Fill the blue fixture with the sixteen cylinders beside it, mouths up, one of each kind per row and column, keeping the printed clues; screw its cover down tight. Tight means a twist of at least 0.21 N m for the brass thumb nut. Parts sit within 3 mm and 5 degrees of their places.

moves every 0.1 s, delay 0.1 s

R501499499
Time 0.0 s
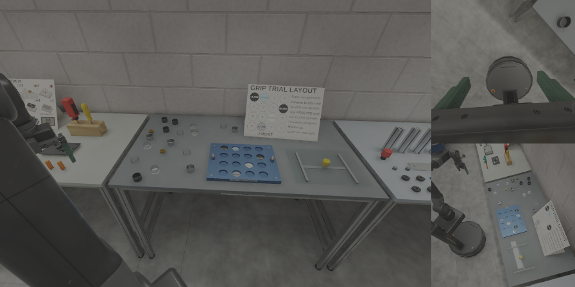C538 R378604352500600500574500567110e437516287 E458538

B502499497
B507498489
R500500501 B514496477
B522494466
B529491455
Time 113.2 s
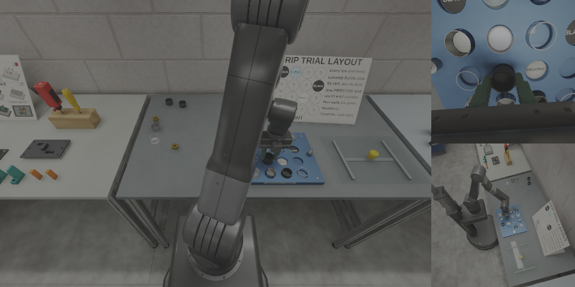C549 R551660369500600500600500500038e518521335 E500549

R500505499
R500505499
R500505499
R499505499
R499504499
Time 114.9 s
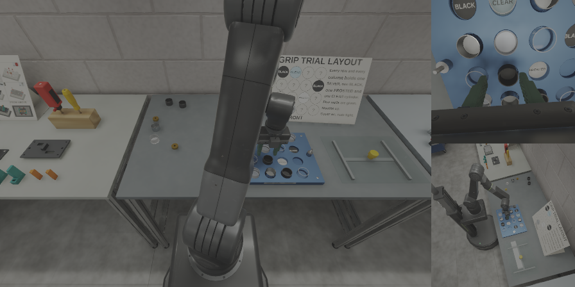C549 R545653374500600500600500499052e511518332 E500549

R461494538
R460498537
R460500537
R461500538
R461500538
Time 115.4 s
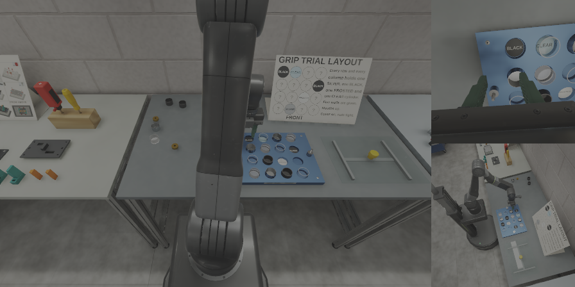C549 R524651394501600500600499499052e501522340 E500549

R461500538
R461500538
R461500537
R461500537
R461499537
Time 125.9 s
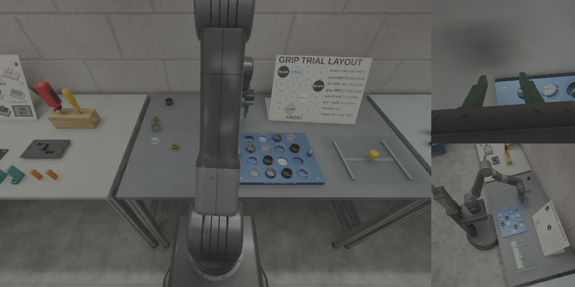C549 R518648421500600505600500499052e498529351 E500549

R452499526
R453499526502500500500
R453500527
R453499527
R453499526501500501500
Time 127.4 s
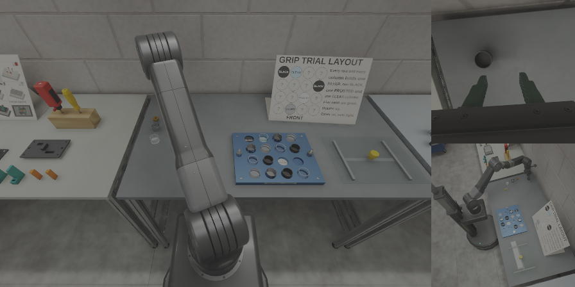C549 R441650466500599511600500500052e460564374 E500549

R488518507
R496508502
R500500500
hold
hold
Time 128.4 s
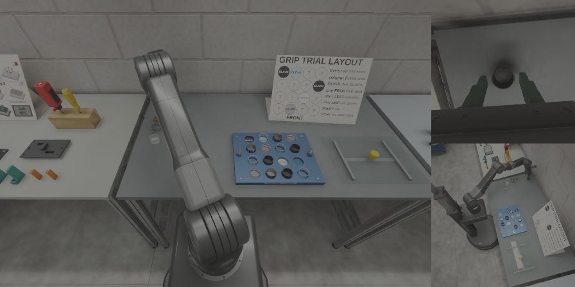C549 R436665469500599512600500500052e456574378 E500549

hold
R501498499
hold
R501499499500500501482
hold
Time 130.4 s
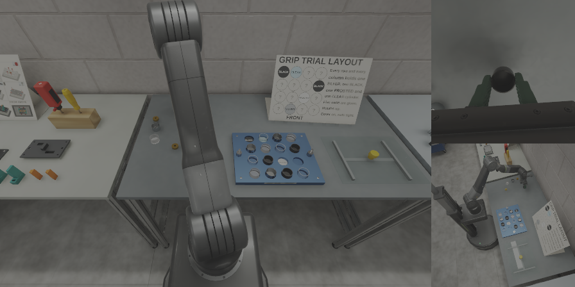C549 R478652440499599513600501500038e480537359 E500549

R544499468
R544499469
R545500469
R545500468
R545499468
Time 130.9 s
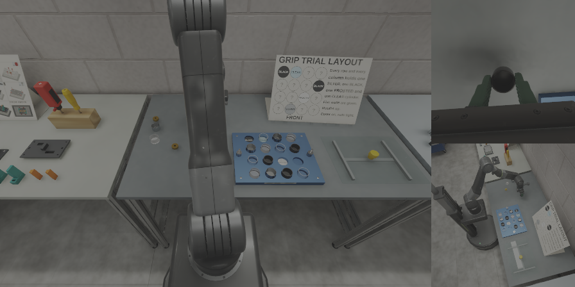C549 R502653423499599513600501500038e492529351 E500549

R544499469
R544500469
R544500468
R544502469
R542506470
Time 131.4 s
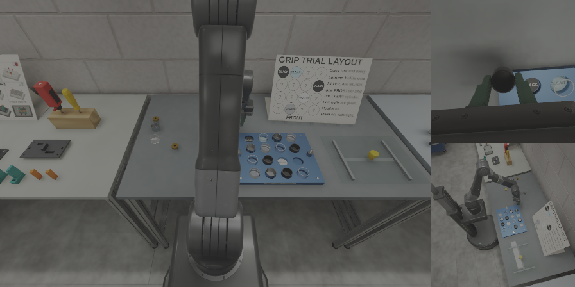C549 R526653406499599513600501500038e504524344 E500549

R532512477
R520516485
R509512493
hold
hold
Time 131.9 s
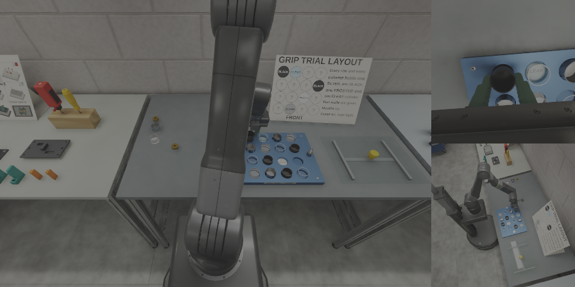C549 R536659399500599512600500500038e509525345 E500549

R500499499
hold
R499501499
R499504499500500499500
R499505499
R499505500
R500505500
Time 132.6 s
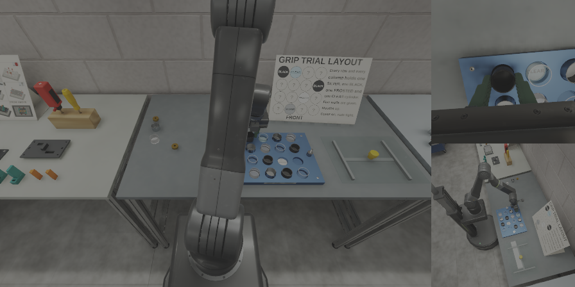C549 R536661399500599512600500500038e509526347 E500549

R500505499
R500504499
R499502499
hold
hold
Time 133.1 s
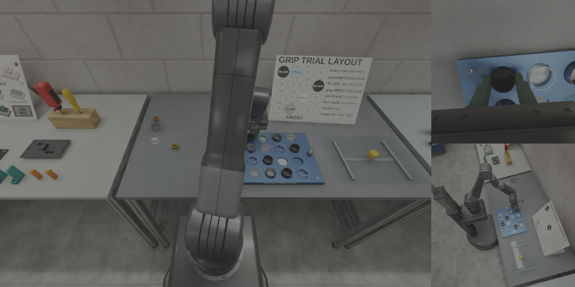C549 R535663399500599512600500500038e510527348 E500549

R500500499
hold
hold
R500500499500500500514
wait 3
R500499499
hold
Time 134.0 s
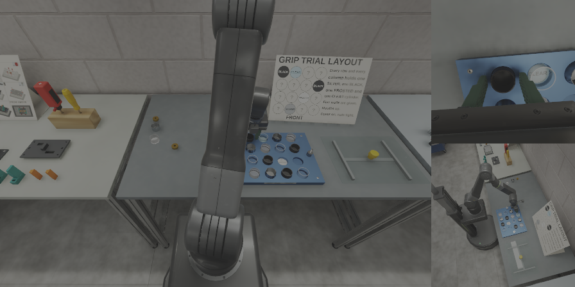C549 R536663399500599512600500500052e510527348 E500549

R498490499
R496475500499500500500
R486466502
R469468505499500500500
R455477508498500500500
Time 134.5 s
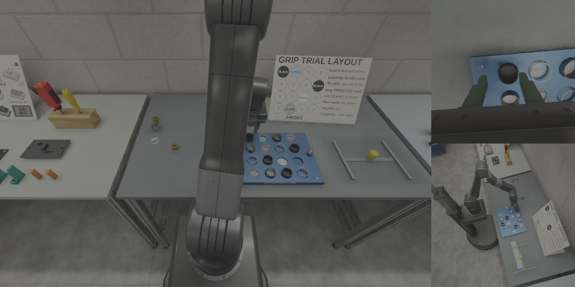C549 R529651401500599511600500500052e504522340 E500549

R448487509498500500500
R446495510
R445498510499500501500
R446499510498500501500
R446500510
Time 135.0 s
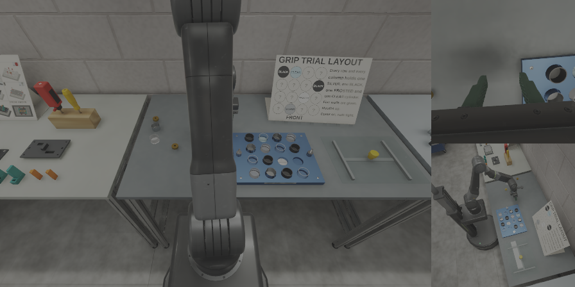C549 R497648407500600507600500499052e491522339 E500549

R446500510499500500500
R446499510499500500500
R446499510499500501500
R446500510498500501500
R446500510
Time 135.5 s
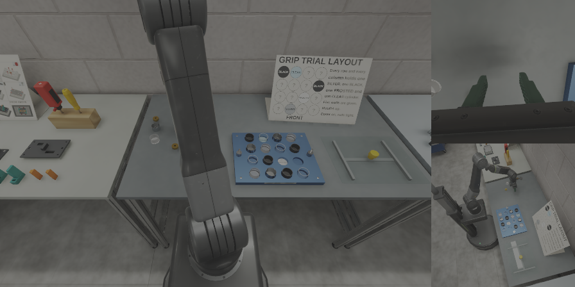C549 R468648413501600504600499499052e477526343 E500549

R446500510499500501500
R446499509499500501500
R446499510499500501500
R447502510499500501500
R447506510
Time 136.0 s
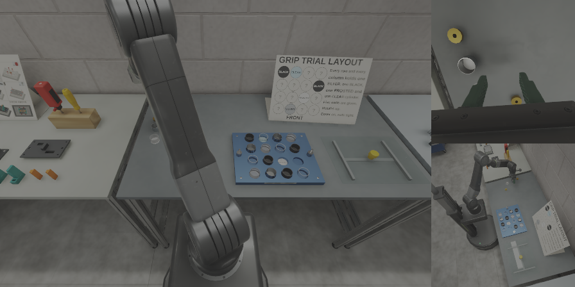C549 R441648418500600502600500499052e463533347 E500549

R456512508499499500500
R471519505498499500500
R486518503499500501500
R495509500
hold
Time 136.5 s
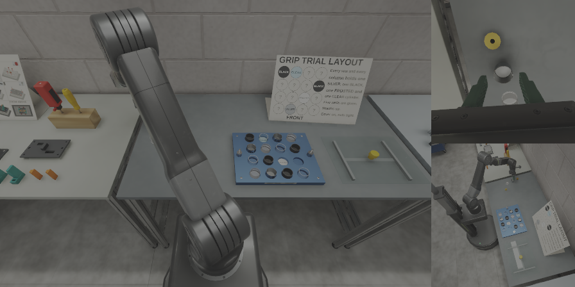C549 R427656421500600500600500500052e454541352 E500549

R501499499
hold
hold
R501509496
R502518493
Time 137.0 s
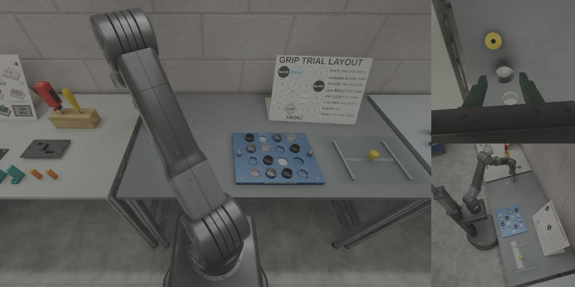C549 R427657421500600501600500500052e454542352 E500549

R502523495
R501520498
R501512499
hold
hold
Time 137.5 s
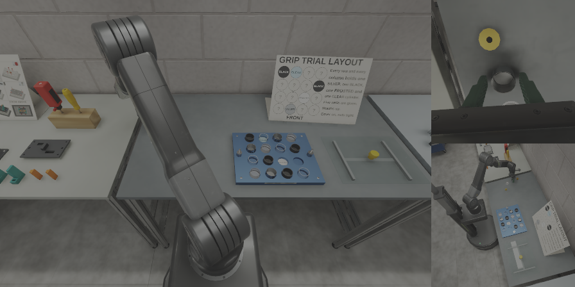C549 R427666420500600500600500500052e452545355 E500549

hold
hold
R501499499500500500482
hold
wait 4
R503491499
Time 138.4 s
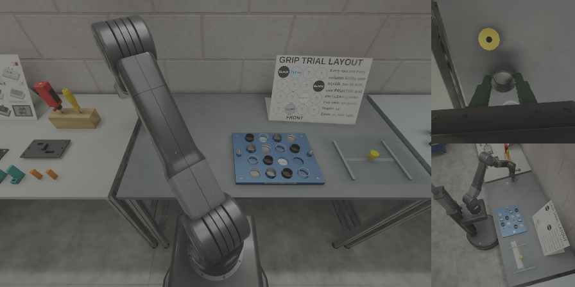C549 R427666420500600500600500500038e452545355 E500549

R507476498
R518468493
R535472487
R547481484
R552490483
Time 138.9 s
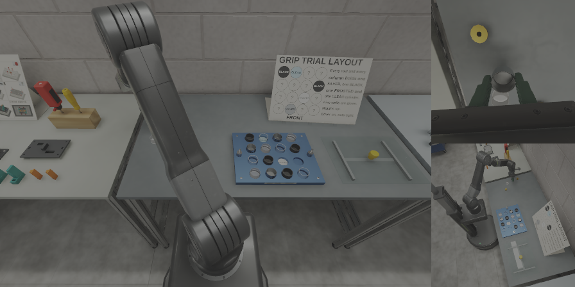C549 R438654416500600501600500500038e462534348 E500549

R553496482
R554499482
R554499481
R554499481
R554499482
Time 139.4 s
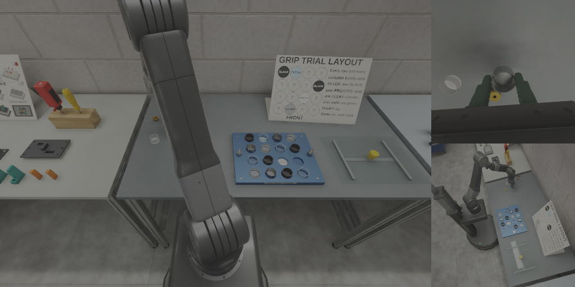C549 R469653406499600500600501500038e476526343 E500549

R554499482
R553499481
R553499482
R553500482
R553500482
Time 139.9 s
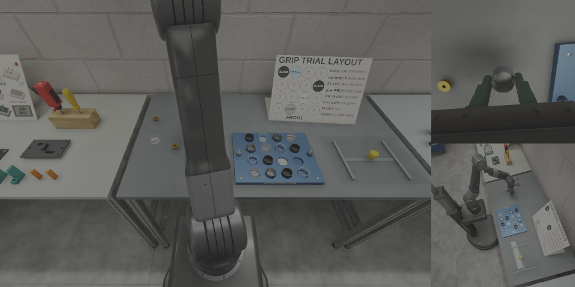C549 R495653397499600500600501500038e490521339 E500549

R553499481
R553499482
R553499482
R554499482
R554500482
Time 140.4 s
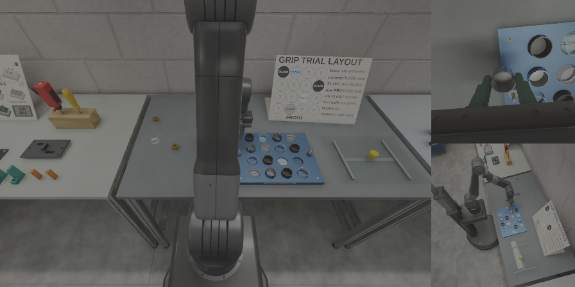C549 R524653388499600501600501500038e504520336 E500549

R553500482
R553500482
R553499482
R553499483
R553500483
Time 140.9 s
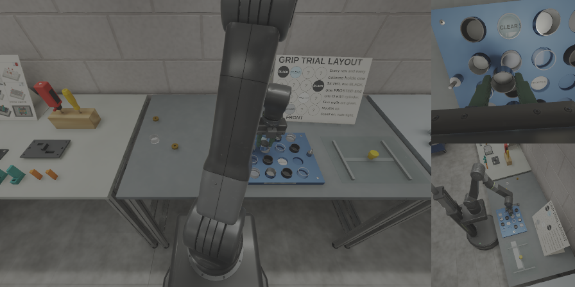C549 R552653378499600501600501500038e518521334 E500549

R553502482
R553503483
R546508485
R532516489
R518516494
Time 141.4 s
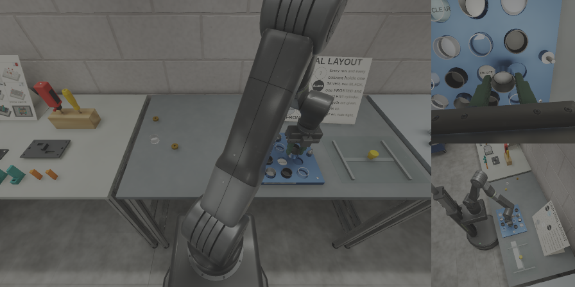C549 R580657369499600500600501500038e533526335 E500549

R507508498
hold
hold
hold
hold
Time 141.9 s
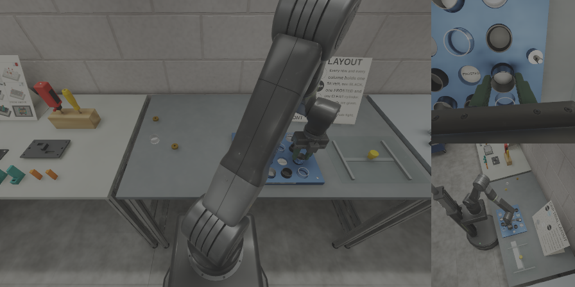C549 R582659368500600500600500500038e535527336 E500549

R499499500
R498499500
R497499500
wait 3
R500501500
R500503499
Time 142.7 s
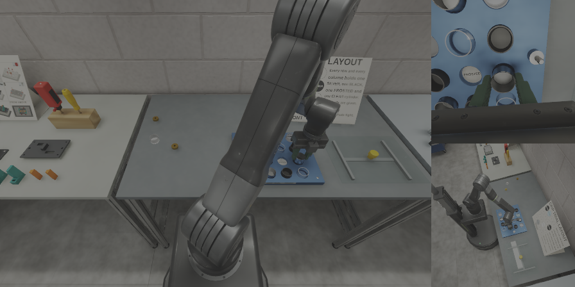C549 R581659368500600500600500500038e535527336 E500549

R499504499
R499504499
R499505500
R499505499
R499505499
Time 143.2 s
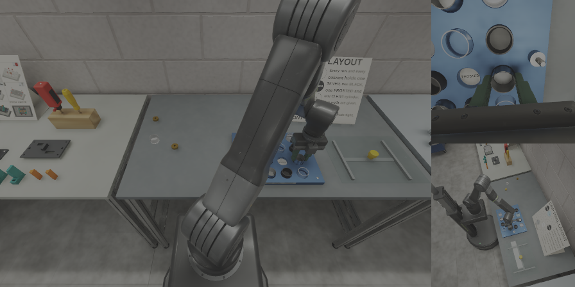C549 R582662368500600500600500500038e536529337 E500549

R499504499
hold
hold
R499500500500500500514
hold
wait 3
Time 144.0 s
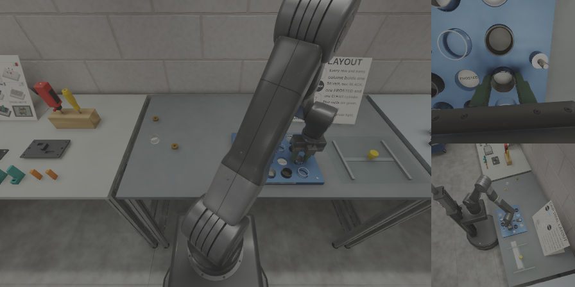C549 R582664368500600500600500500052e537529338 E500549

R499499499
R499496499
R497483500
R492470501
R477466503
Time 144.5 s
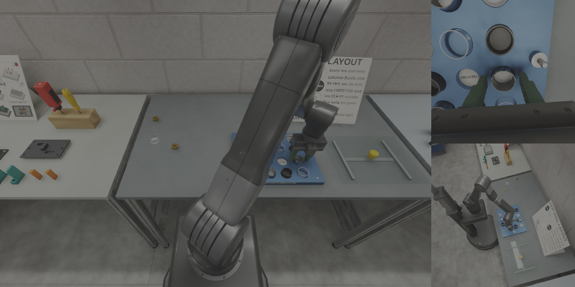C549 R580657369500600500600500500052e533526334 E500549

R462471506
R452481509
R448491510
R447497511
R446499511
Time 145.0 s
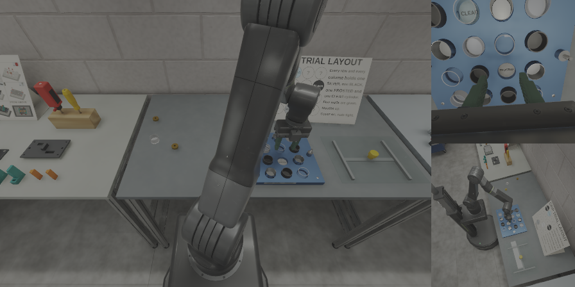C549 R556648374500600500600500500052e517518329 E500549

R446499510
R446500510
R446500511
R446500511
R446500510
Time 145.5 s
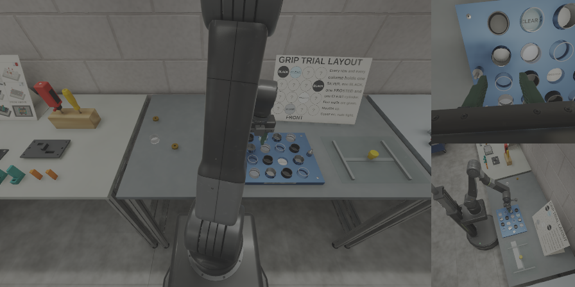C549 R530648379500600500600500500052e503516328 E500549

R446500510
R446499511
R446499511
R446500511
R447500511
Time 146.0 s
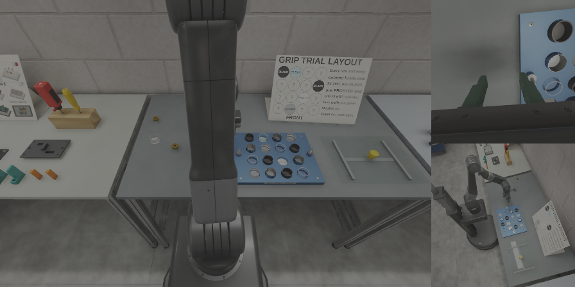C549 R501648385501600500600499500052e491517329 E500549

R447500511
R446500511
R446500511
R446500511
R447500511
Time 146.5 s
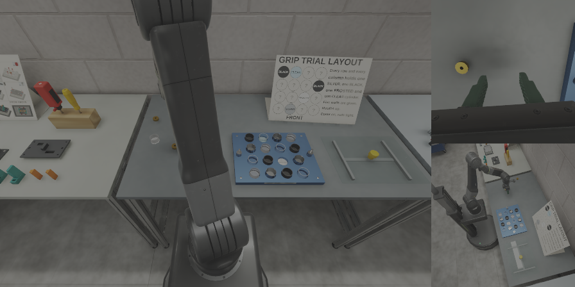C549 R469648392501600500600499500052e478519332 E500549

R447500511
R447500511
R447501511
R447504511
R451508510
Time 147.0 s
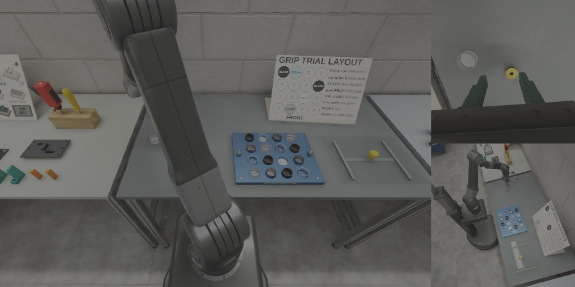C549 R440649398500600500600500500052e464526336 E500549

R464515507
R478520504
R491514501
hold
hold
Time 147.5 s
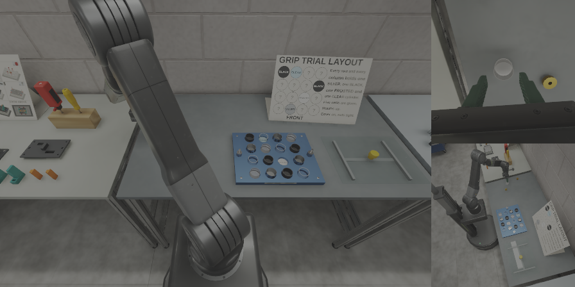C549 R429656400500600500600500500052e456532340 E500549

hold
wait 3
R502499499
hold
R502499499
hold
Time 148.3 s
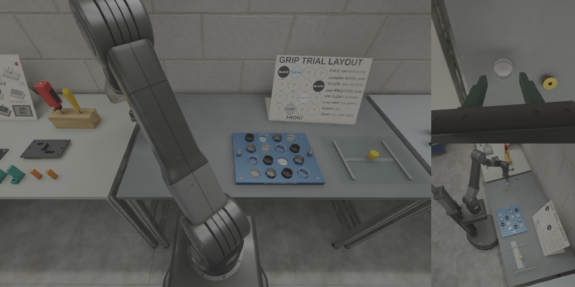C549 R429656401500600500600500500052e456532340 E500549

hold
R501509499
R501519499
R501523500
R501520500
R501512499
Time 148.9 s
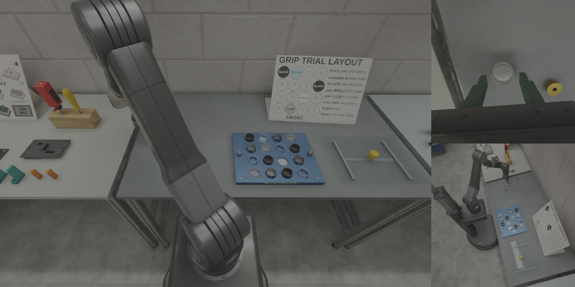C549 R429664401500600500600500500052e453536344 E500549

hold
R501499499
hold
R501499500500500500482
hold
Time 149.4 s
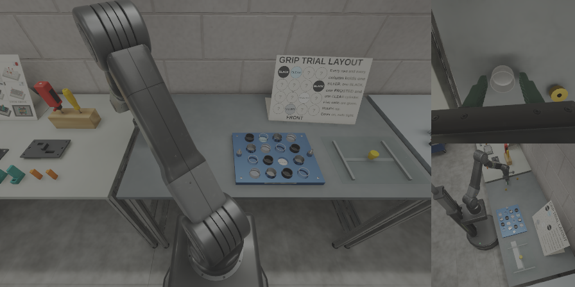C549 R429666401500600500600500500052e453537345 E500549

hold
hold
hold
hold
R501496499
